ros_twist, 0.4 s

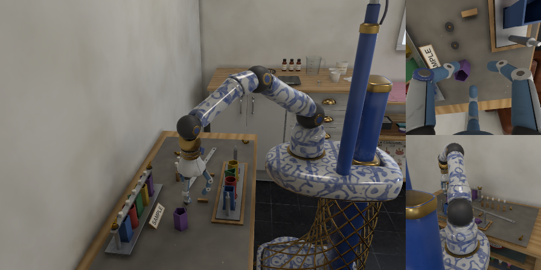R 478 404 1021, 1 -3 -100, -76 65 -3, 57, tips 0 -36 146, 32 18 146, -32 18 146. Base. Camera 271 1263 1681, 17 -88 -45, -98 -17 -4

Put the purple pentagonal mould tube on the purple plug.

twist: {linear: {x: 0.090, y: 0.065, z: -0.041}, angular: {x: 0.03, y: 0.03, z: 0.28}}
gripper: {position: 0.057}
thumb: {thumb_x: 0.000, thumb_y: 0.000, thumb_z: 0.000}
index: {index_x: 0.000, index_y: 0.000, index_z: 0.000}
middle: {middle_x: 0.000, middle_y: 0.000, middle_z: 0.000}
cmd_vel: {linear: {x: 0.000, y: 0.000}, angular: {z: 0.000}}
